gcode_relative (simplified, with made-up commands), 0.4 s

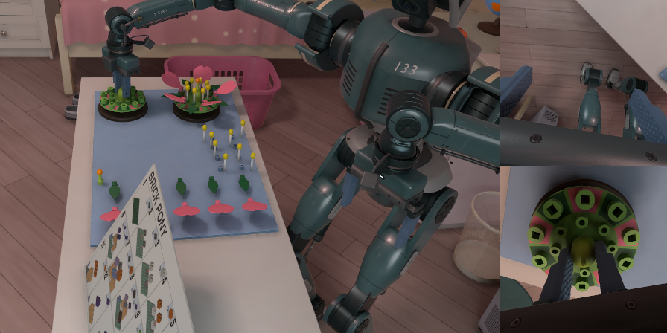R 414 -617 69, 1 0 -100, -13 99 0, 26. L 409 252 257, 0 0 -100, 0 -100 0, 110. Base. Camera 1037 584 858, -55 -57 -61, -77 63 10

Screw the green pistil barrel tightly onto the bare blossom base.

T1 G91 G1 X0.1 Y0.0 Z0.0 A-0.1 B0.3 C-6.1 S40.5
